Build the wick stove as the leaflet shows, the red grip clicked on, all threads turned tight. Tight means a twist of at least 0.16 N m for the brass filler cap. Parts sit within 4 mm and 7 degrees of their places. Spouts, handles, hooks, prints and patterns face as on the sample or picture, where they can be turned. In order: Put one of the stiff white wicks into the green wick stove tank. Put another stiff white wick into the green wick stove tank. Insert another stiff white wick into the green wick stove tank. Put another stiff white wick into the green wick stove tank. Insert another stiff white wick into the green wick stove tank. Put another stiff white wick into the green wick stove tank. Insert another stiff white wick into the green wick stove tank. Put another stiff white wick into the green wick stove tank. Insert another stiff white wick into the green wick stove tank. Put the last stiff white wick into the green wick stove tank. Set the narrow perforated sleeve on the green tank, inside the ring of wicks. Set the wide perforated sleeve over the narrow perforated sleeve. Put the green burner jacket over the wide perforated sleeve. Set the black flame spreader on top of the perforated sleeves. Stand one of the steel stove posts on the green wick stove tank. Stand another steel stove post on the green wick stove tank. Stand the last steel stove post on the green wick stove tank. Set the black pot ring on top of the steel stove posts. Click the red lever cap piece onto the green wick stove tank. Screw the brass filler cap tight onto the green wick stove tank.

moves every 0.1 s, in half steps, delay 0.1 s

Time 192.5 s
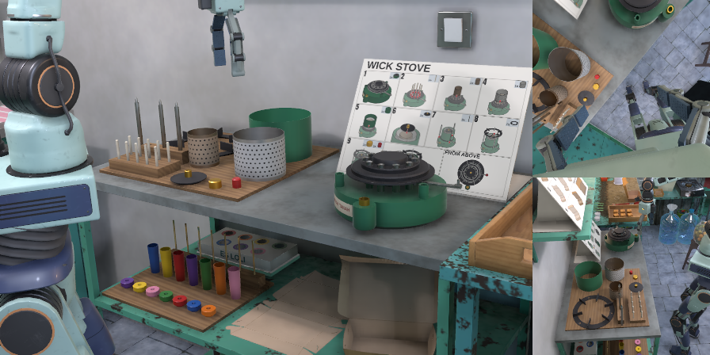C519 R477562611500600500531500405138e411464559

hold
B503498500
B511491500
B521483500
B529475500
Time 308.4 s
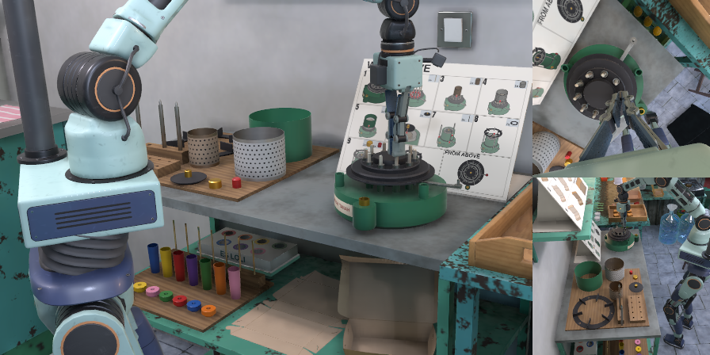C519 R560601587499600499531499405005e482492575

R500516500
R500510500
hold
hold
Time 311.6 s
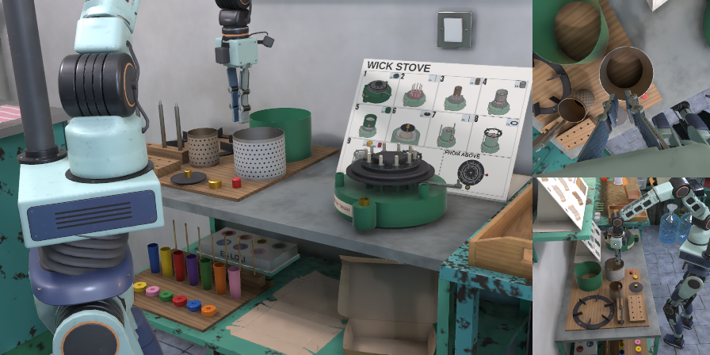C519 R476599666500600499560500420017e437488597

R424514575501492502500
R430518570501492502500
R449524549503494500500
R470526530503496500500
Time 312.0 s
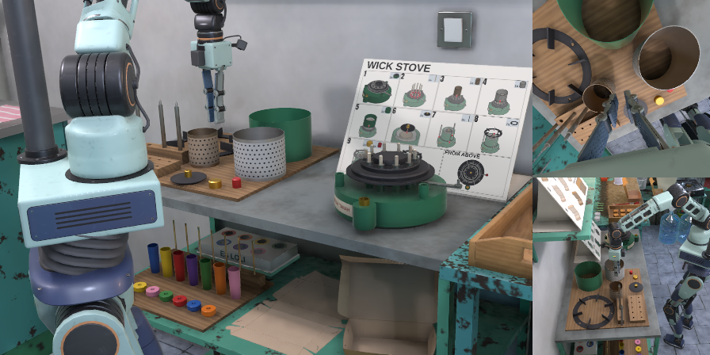C519 R460602681499600499564500423017e432496605

R486518514
hold
hold
R502498499500500500500
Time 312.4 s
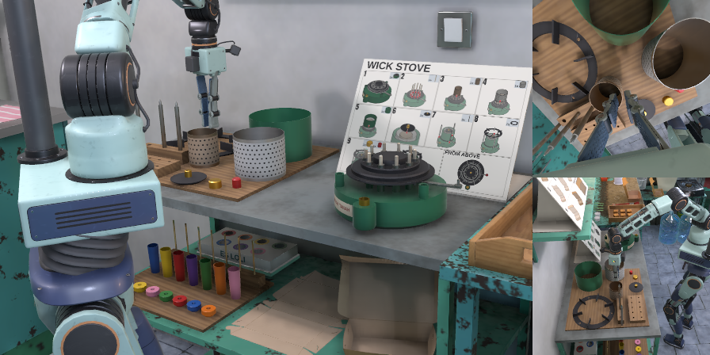C519 R457606684499600500565500424017e431500607

hold
R500500500
R500502500
R500516500
R500532500
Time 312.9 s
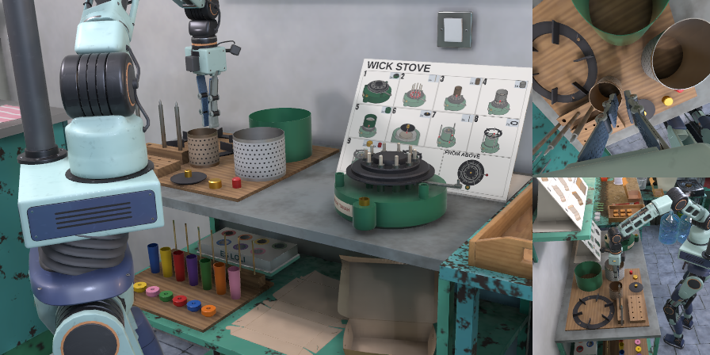C519 R457606684499600500565500424017e431500608

R499540498
R500538500
R500534500
R500528500e493512508
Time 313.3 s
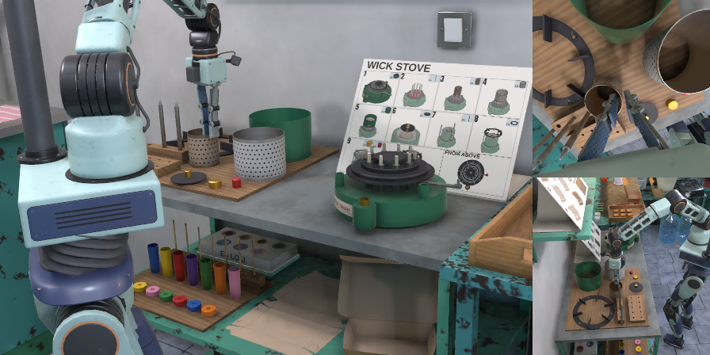C519 R457613684499600500565500424017e431503610

R500516500
hold
hold
R499500498500500500483
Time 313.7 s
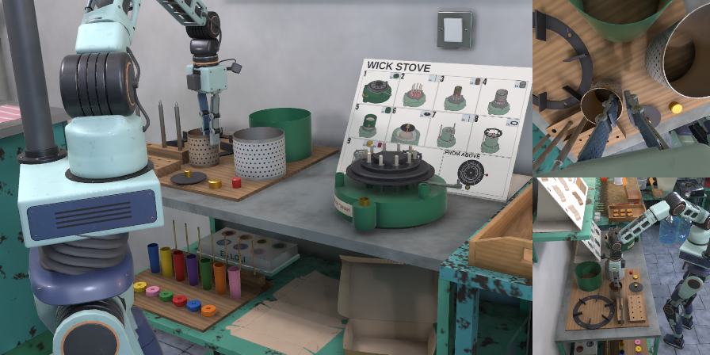C519 R457617684499600500565500424017e430505611

R499500498
hold
hold
hold
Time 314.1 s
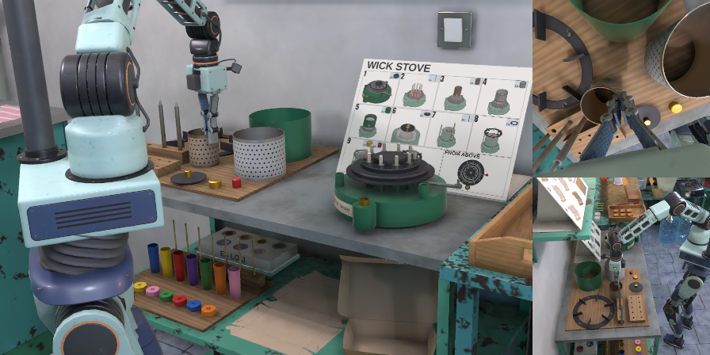C519 R457617683499600500565500424002e430504611

hold
R500494500
R500470500
R502440499
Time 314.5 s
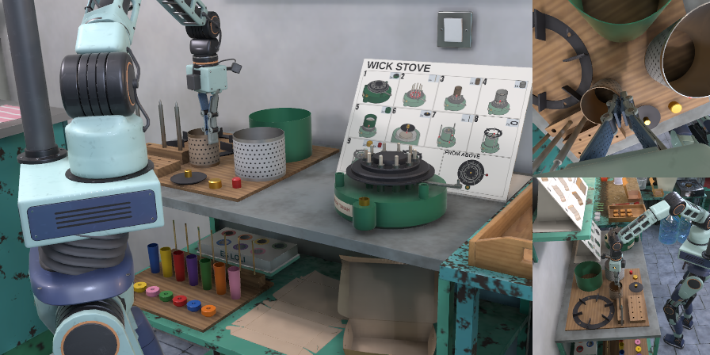C519 R457616683499600499565500424002e430503610

R506412495
R514402489
R531408475
R548420458
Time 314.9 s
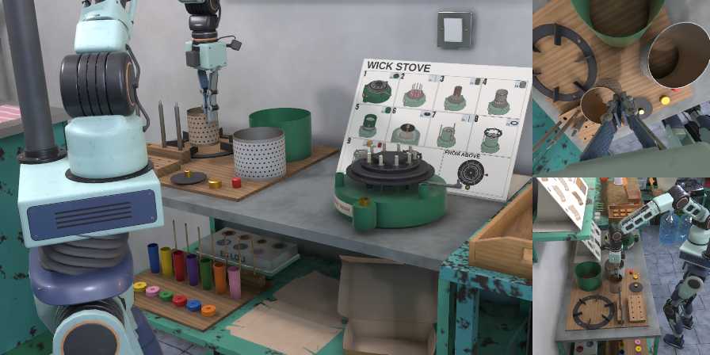C519 R459597682499600500565500424002e431494603

R564442443
R572464436
R577482433e520474468
R580492430
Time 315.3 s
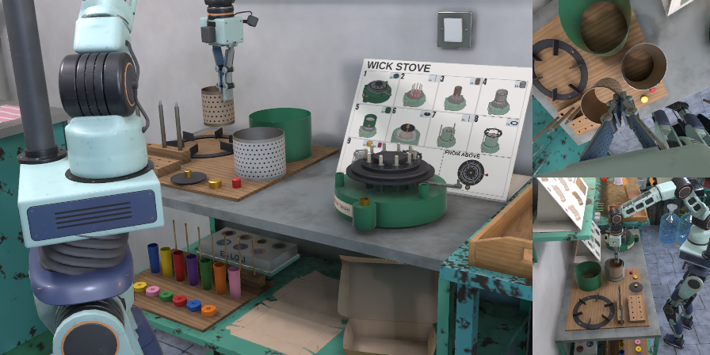C519 R472586671499600500565501424002e435487596

R581496429499500498500
R584496429
R580496430
R580494430
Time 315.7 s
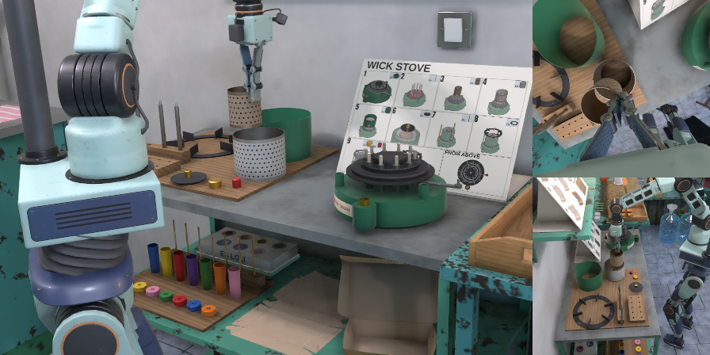C519 R492585655500600500565500424002e443482588

R580494430
R581494429499500498500
R580496430
R580496430
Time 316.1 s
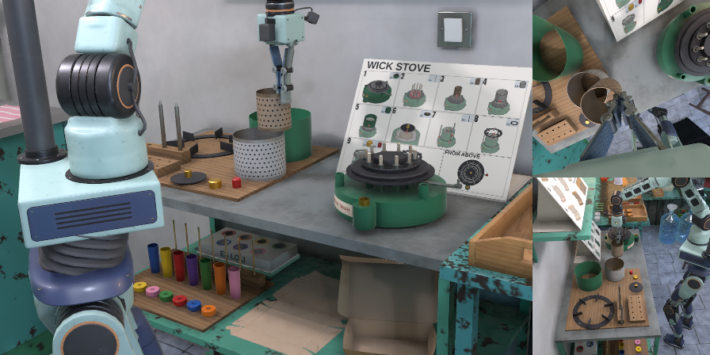C519 R507584641500600500565500424002e448480584

R578494431
R580494430499500498500
R581494432e533508494
R581496432
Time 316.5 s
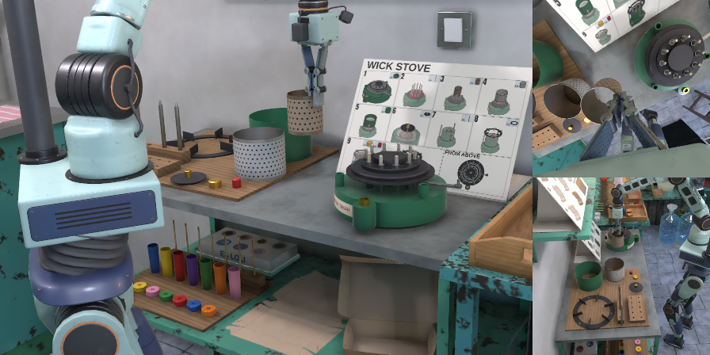C519 R525583626500600499566499425002e456480580

R581496429499500498500
R580494430
R580494433499500498500
R580494433
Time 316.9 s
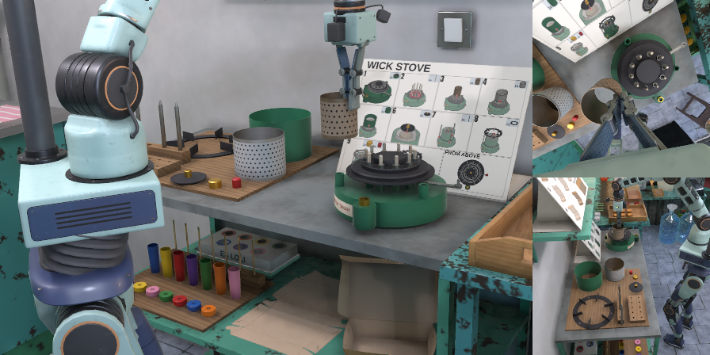C519 R543582611501600499566499425002e466483578

R578496431
R575494434
R559496449
R539498466499500498500
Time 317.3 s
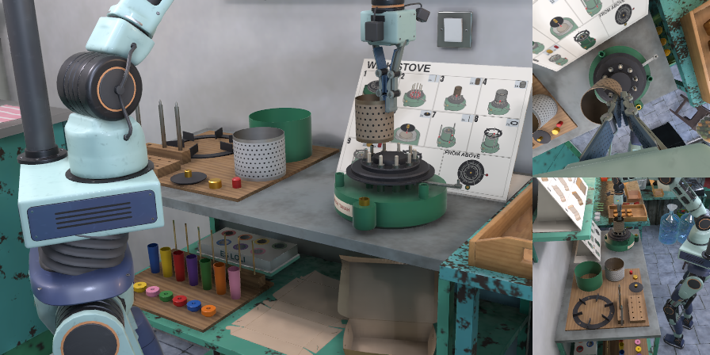C519 R561580595500600498565499424002e479489573

R520498484
hold
hold
hold
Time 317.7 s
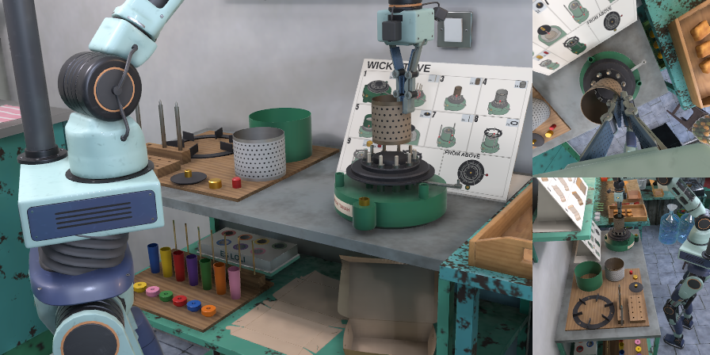C519 R565580592501600498566498424002e481490572

R498514501503500500500
R497528500506500501500
R497532500
R500524500
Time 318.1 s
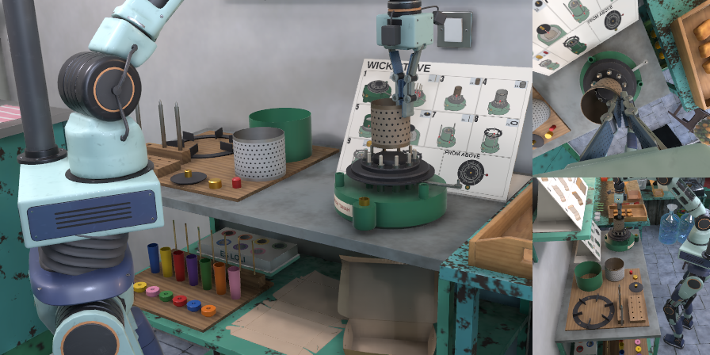C519 R565583592501600500566499424002e481490572

R500526500
R500528500
R500524500
R500518500
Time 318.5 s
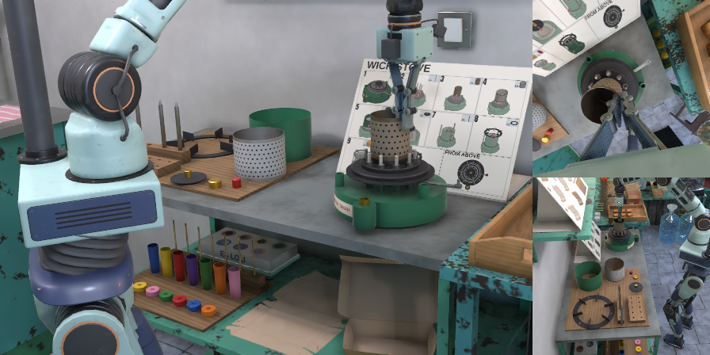C519 R565590592501600500565500424002e482491573

R500510500e499504508
hold
hold
hold
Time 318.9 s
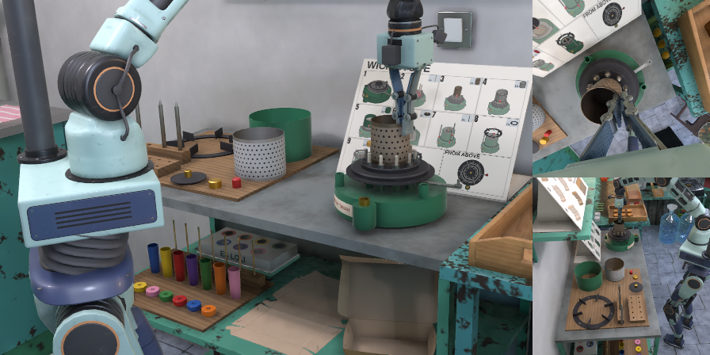C519 R565592592501600500566500424002e482492574

R500502500500502500512
hold
hold
hold
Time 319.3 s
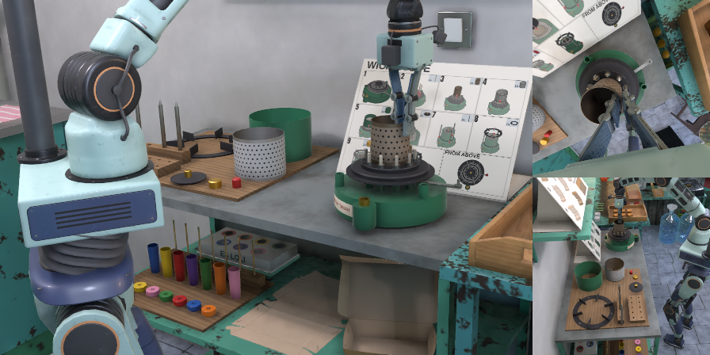C519 R565592592501600500565500424014e482492574

R500484500
R500456500
R498426501
R494406505
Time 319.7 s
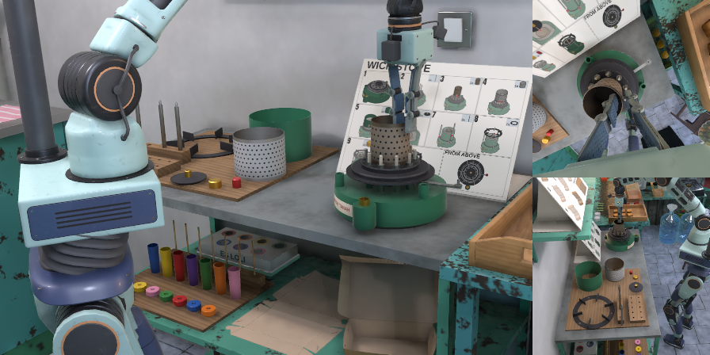C519 R565588592501600500565500424018e481491573

R478416520
R453450543
R432490563
R426516570
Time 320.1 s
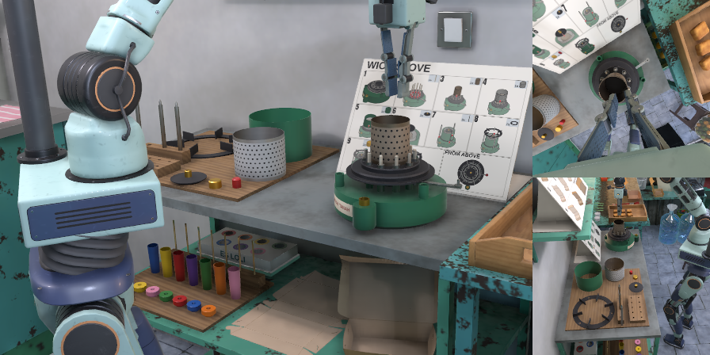C519 R558571598501600501565500424018e472484573

R426532570
R427536569e459494526
R429536568e462498526
R427534569e466498525
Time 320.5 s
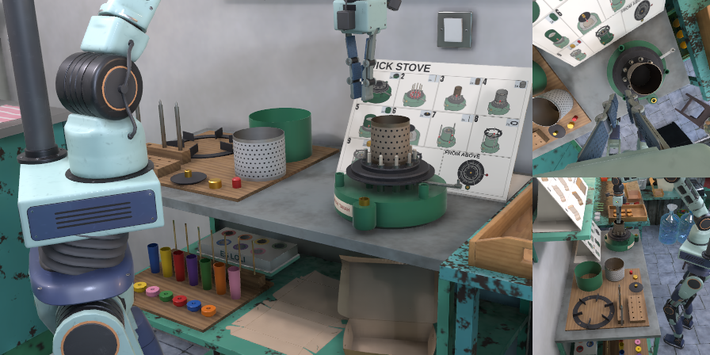C519 R542578613501600500565499424018e463482578

R426534568e468498524
R425534569501498502500
R426534570
R427534569500500503500
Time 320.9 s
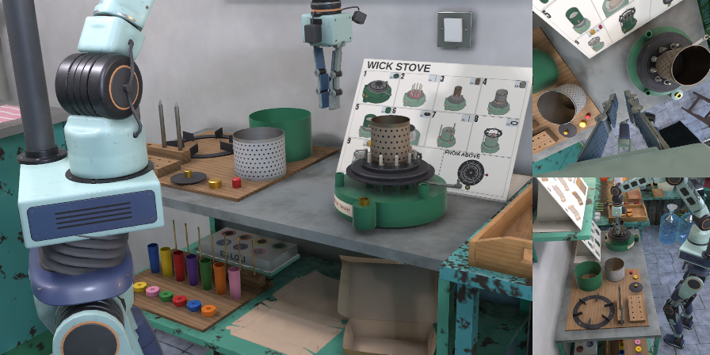C519 R525585628501600500565500424018e456482583

R427536569
R427536569
R429534568
R434536564
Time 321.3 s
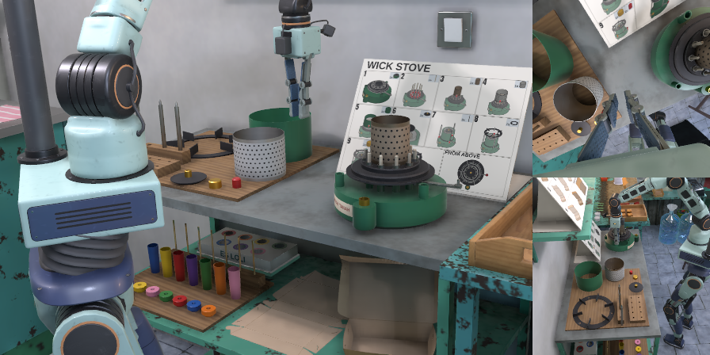C519 R511592642500600500565500424018e452484588

R443538554
R464538535e483518527
R484526515
hold
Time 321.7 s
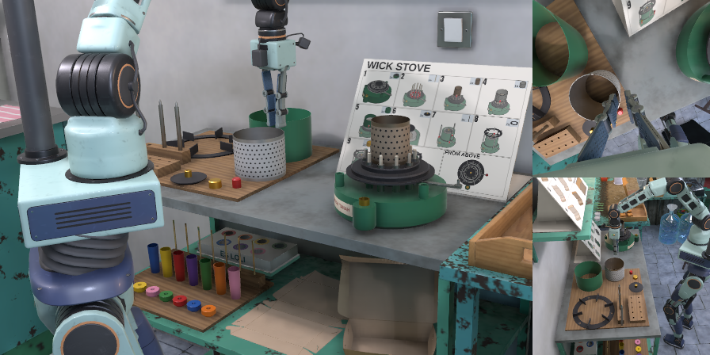C519 R499600653500600500565500424018e448488594

R500502500
hold
R500500500
R500508500
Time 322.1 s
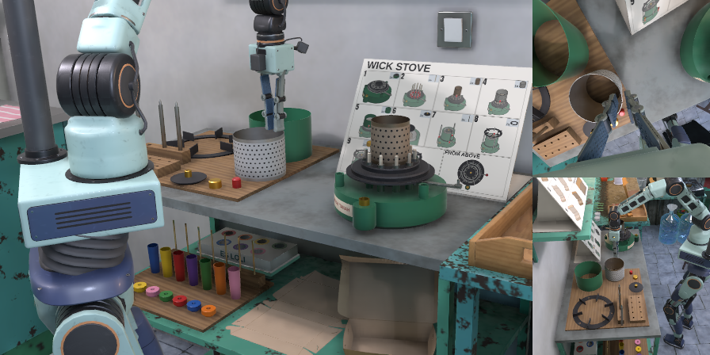C519 R499602653500600500565500424018e447488595

R500524500
R500536500
R500538500
R500536500
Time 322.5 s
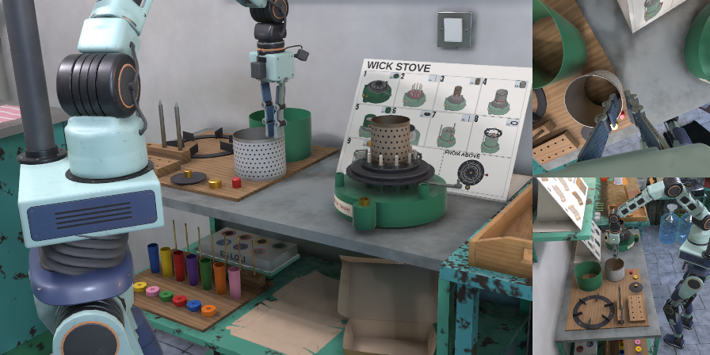C519 R499608653500600500565500424018e448491597

R500530500
R500520500
R500510500
R500502500
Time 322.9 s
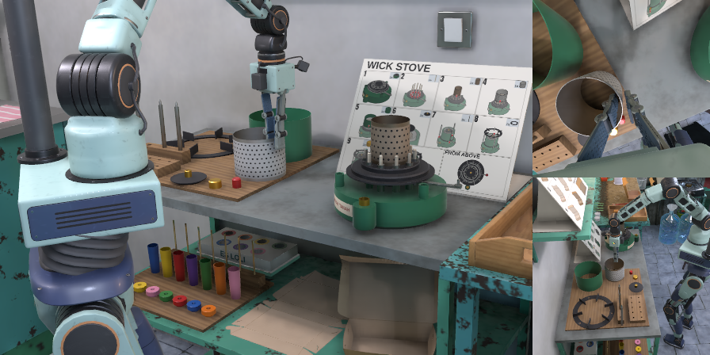C519 R499613653499600500565500424018e449493598

hold
R500498500500500500482
R500500500
hold
hold
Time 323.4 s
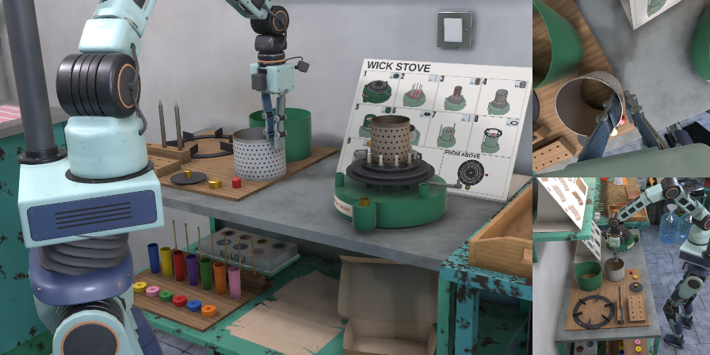C519 R499613653500600500565500424010e449493599

hold
hold
R502484499
R505458496
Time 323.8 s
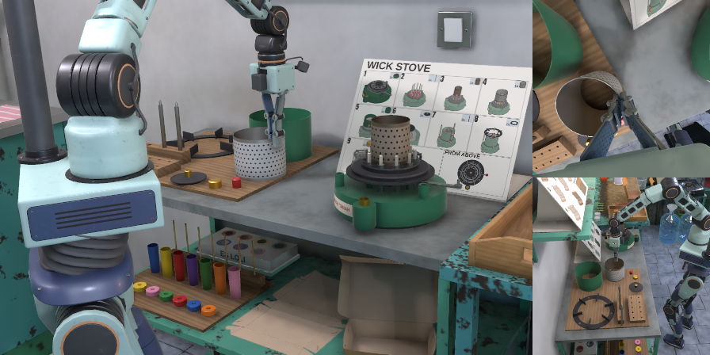C519 R499613653500600500565500424001e449493599

R516434485
R533424468
R551424451
R560434444
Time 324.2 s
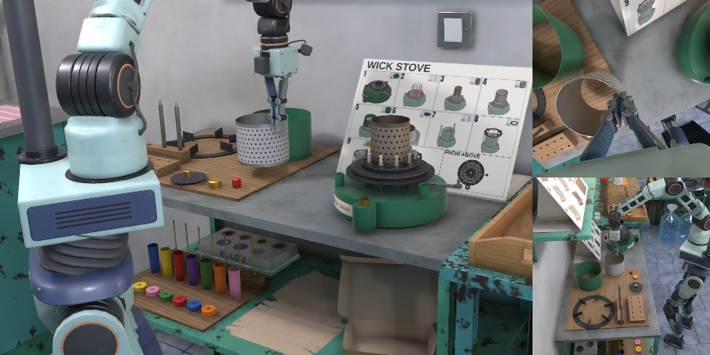C519 R502601650500600500565500424001e449487593

R560442441
R563442441
R560442441
R562440440e517488473
